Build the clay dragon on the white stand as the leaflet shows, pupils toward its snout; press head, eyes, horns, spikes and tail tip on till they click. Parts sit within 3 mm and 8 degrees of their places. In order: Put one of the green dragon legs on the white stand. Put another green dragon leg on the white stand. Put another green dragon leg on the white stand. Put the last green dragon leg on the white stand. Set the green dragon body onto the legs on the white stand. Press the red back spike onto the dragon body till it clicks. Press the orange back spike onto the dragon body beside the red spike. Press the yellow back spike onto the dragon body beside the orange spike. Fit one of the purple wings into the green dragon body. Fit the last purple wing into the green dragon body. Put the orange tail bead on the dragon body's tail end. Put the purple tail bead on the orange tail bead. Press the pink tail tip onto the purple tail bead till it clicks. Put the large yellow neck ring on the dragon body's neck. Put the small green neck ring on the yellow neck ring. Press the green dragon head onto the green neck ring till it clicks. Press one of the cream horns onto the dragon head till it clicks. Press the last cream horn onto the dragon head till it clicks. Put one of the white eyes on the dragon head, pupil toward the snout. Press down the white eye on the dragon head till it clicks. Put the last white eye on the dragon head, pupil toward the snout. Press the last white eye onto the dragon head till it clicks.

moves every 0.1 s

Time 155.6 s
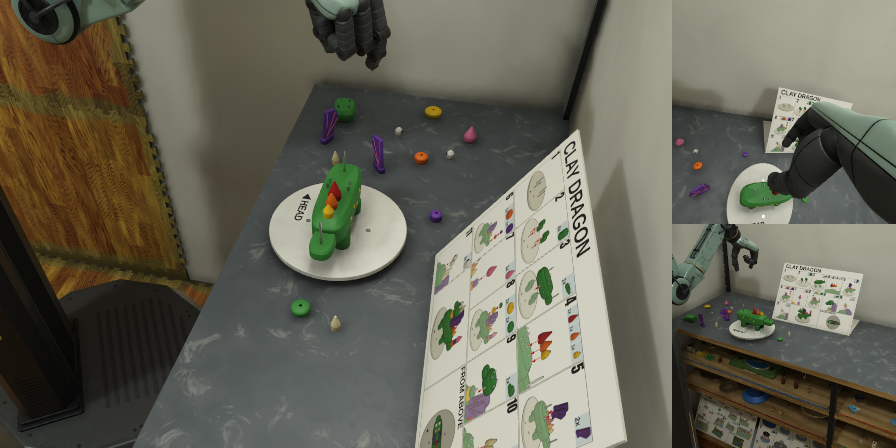C544 R508598441514598516575500434031t519522648i520591650m508552589r487548580e404590465

R514528541496513504500
R514529541496514504500
R514531539496515505500
R514533537496516506500
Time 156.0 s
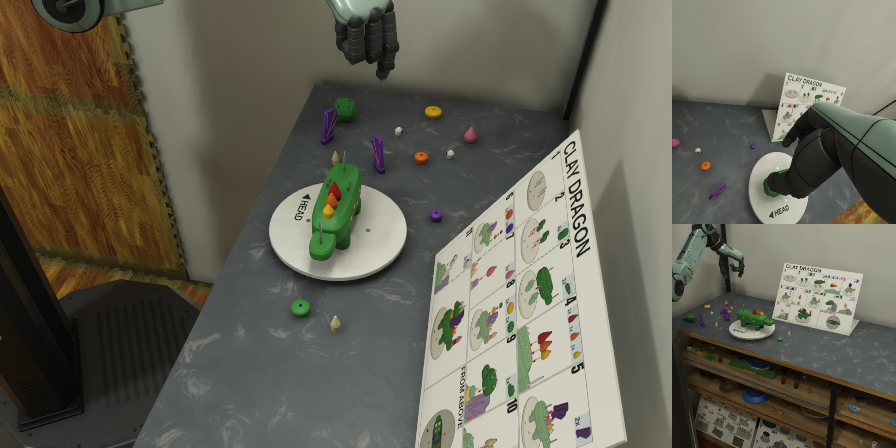C544 R514612459509599507559501419031t519522648i520591650m508552589r487548580e408589473

R512535533496516506500
R510537530497514505500
R509541525498509503500
R507544521499505502500
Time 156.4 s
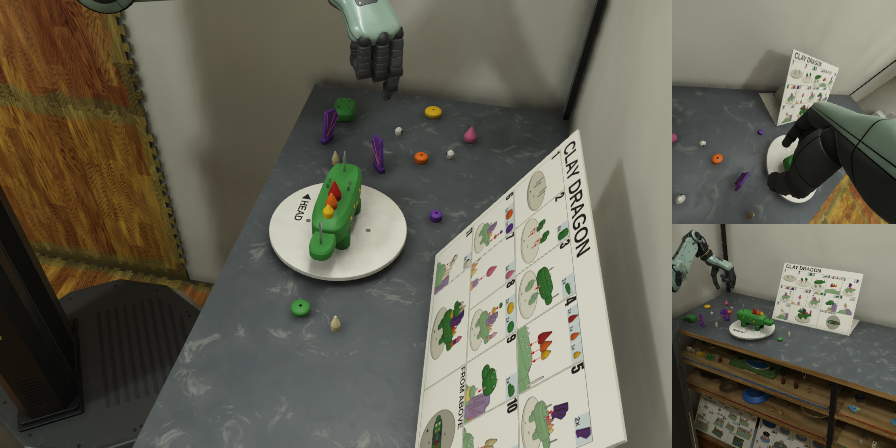C544 R519629472502600501541500409031t519522648i520591650m508552589r487548580e418585480

R505545515500503501500
R503545510500502501500
R502538506501502501500
R501527502
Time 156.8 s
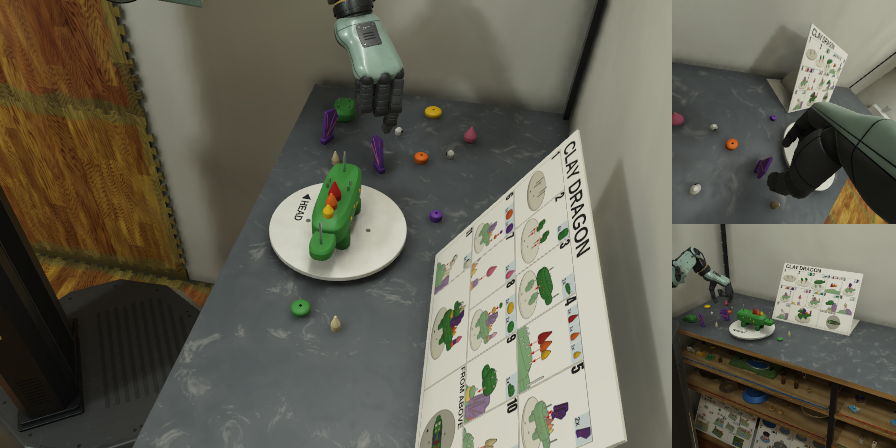C544 R520648477500600500536500407031t519522648i520591650m508552589r487548580e423583483

R500514500
R499504499500500499500
hold
R500500500500500500500
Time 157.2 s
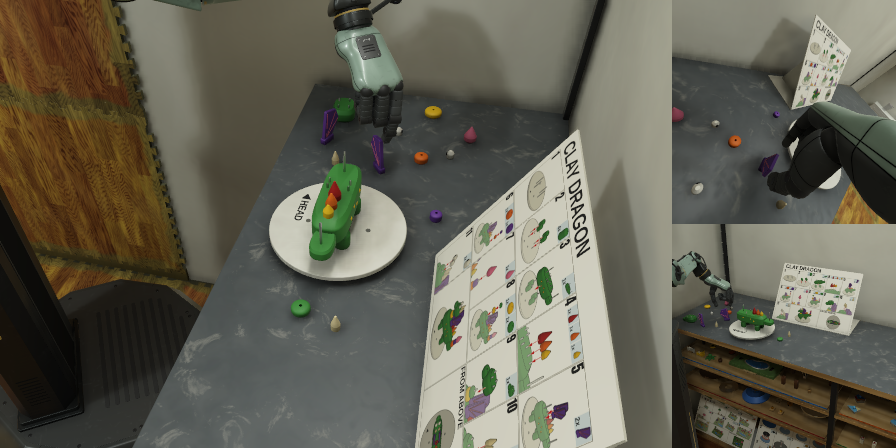C544 R520652477500600500536500407031t519522648i520591650m508552589r487548580e423583483

hold
hold
R500506500
R500512500
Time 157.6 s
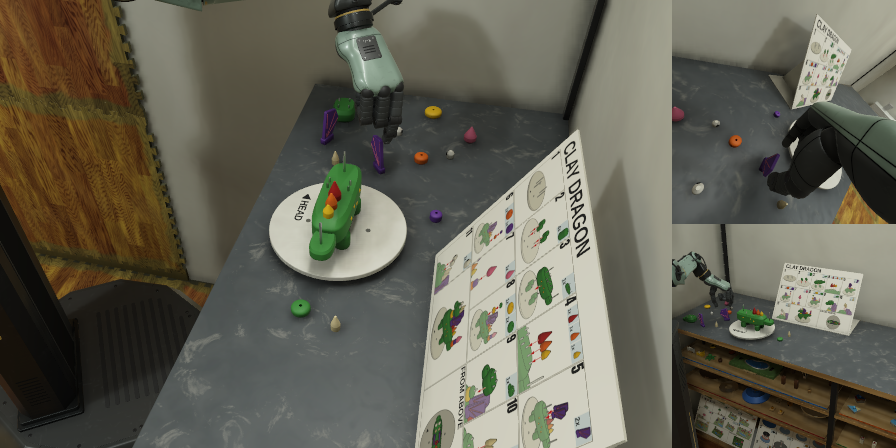C544 R521653477500600500536500407031t519522648i520591650m508552589r487548580e423582483

R500516499
R500517500
R500514500
R500510500
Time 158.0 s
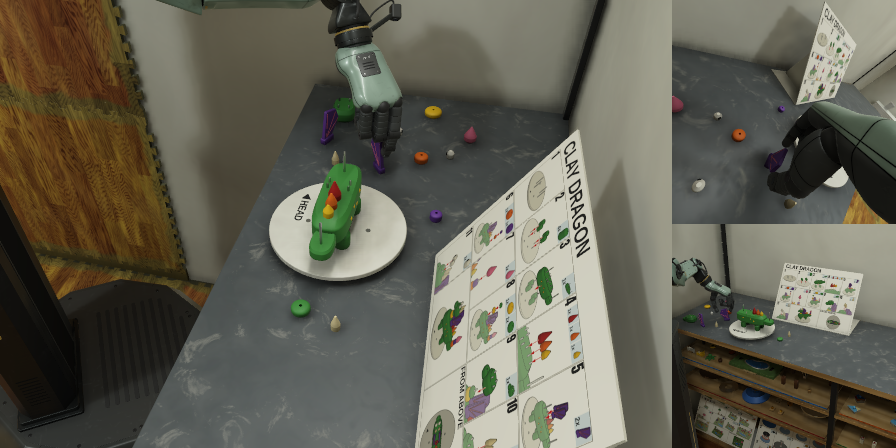C544 R521660477500600500536500407031t519522648i520591650m508552589r487548580e425582483

R500507500
R500504500
R500502500
hold
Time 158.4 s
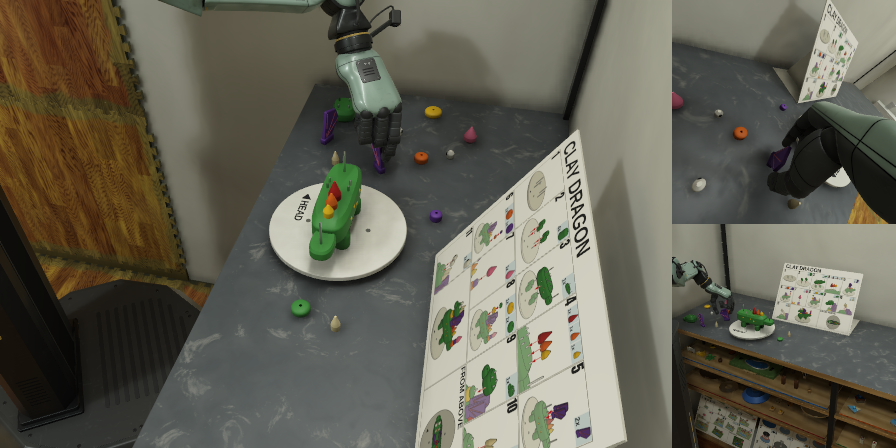C544 R521662477500600500536500407031t519522648i520591650m508552589r487548580e425581483

hold
Rt500502500i500499500
Rt500505500i500496500
Rt500505500i500495500
Rt500504500i500495500
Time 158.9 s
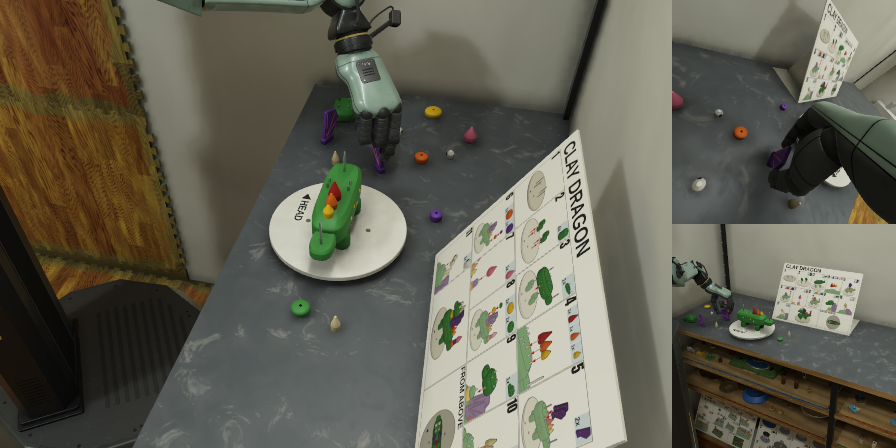C544 R521663477500600500536500407024t520526648i520587650m508552589r487548580e425581483

Rt500503500i500496500
Rt500503500i500496500
Rt500503500i500495500
Rt500501500i500498500
Rt500506499i500494499m500500498r500500498
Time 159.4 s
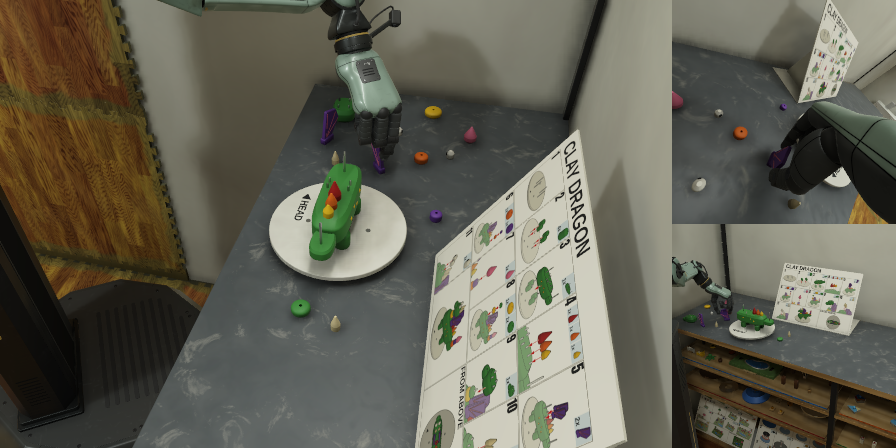C544 R521662477500600500536500407021t520528649i520584650m508552589r487548580e425581483

Rt500511498i501490498m500500496r500500496
Rt501512497i502488497
R500497500t501513497i502487497m500500496r500500496
R500493500m500500496r500500497
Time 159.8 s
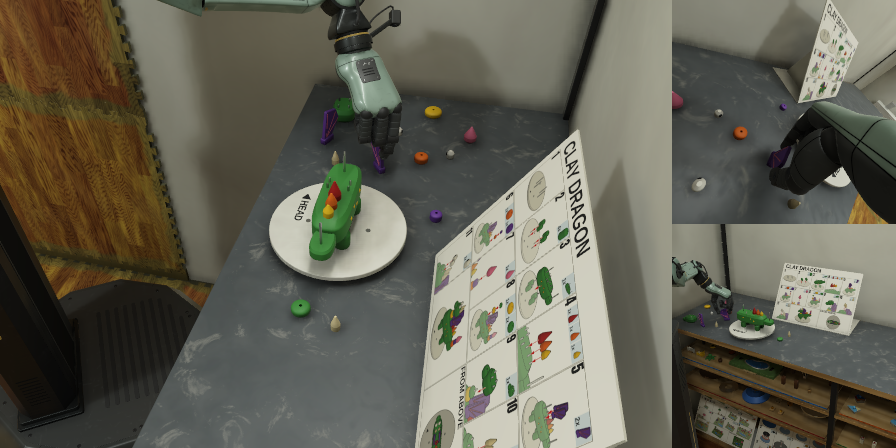C544 R521662477500600500536500407019t519529648i520583650m508552585r487548575e425581483

R500483500500497500500m500500496r500500497
R501474498500493500500m500500496r500501497
R503467493500487500500
R505464487500483500500m500500496r500501497
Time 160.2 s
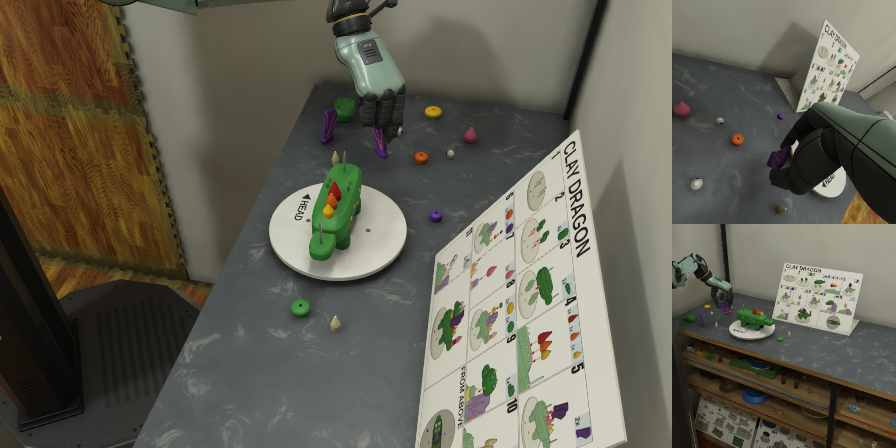C544 R521651475500600500547500411019t519529648i520582650m508552580r487549571e420584481

R507473484500478500500
R508485483500473500500m500501498r500501497
R508491482500471500500
R507493481500473500500m500502499r500501498
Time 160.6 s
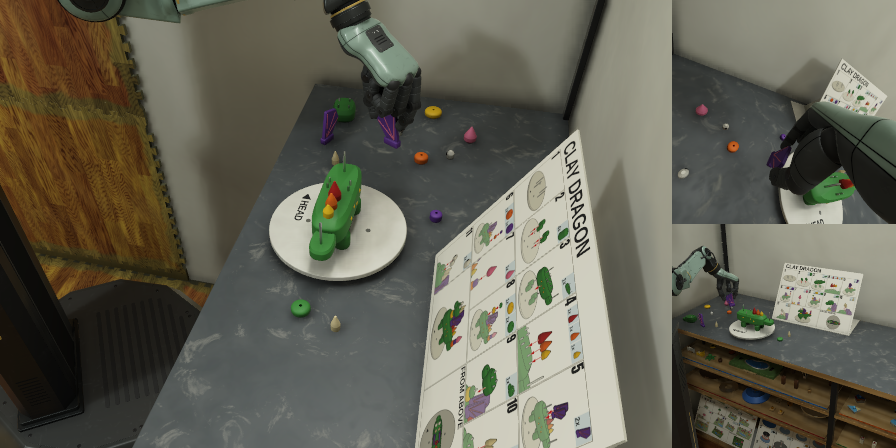C544 R524643468499600500577501436020t519529648i520582650m508553577r487550568e413587475

R506494480500474500500
R505495480500475499500
R503495480501476499500
R501495480501476500500
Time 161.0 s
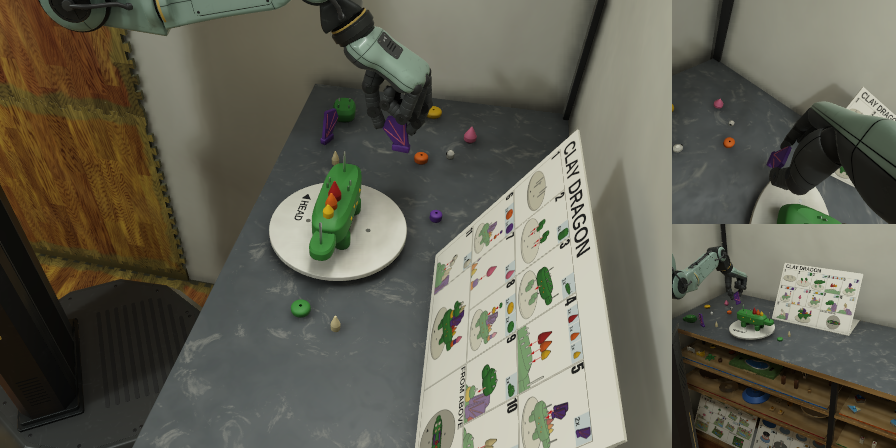C544 R526640459499600500595501470020t519529648i520582650m508554576r487551567e411588469

R499494480500476499500
R497494481500475499500
R496494481500475500500
R494494481500475500500
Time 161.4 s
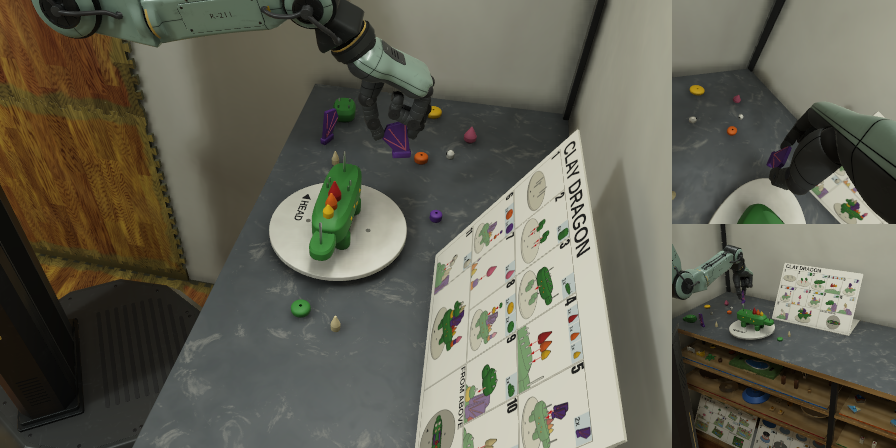C544 R525637451500600500600500508020t519529648i520582650m508554576r487551567e412587463

R491495480501474500500
R488494479501472501500
R484493478500470501500
R481493478500468501500
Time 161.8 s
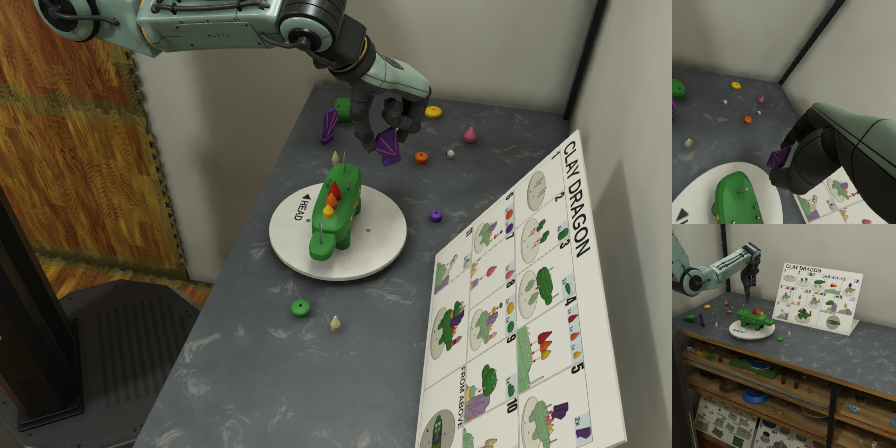C544 R520635442501600500587500549020t519529648i520582650m508554576r487551567e417585455

R478493478500466501500
R477494479500465501500
R478497481500465502500
R482501485500468502500
